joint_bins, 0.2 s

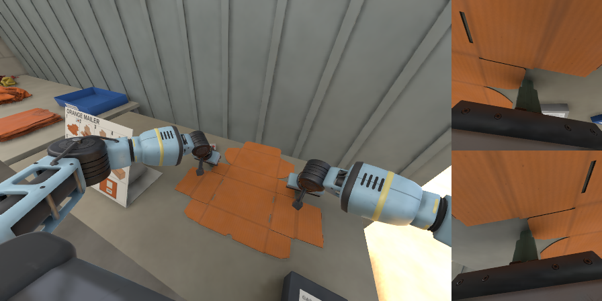R joints 108 27 -102 85 57 -65 74, 632 -155 15, 42 -6 -90, 10 99 -2, 0. L joints 105 35 -97 76 66 -56 43, 673 234 15, 42 -4 -91, 11 99 1, 0. Torso joints 401. Base. Camera 197 24 535, 74 22 -64, 28 -96 0

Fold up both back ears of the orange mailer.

129 128 129 129 129 126 128 0 129 128 129 130 128 126 129 0 128 128 128 128
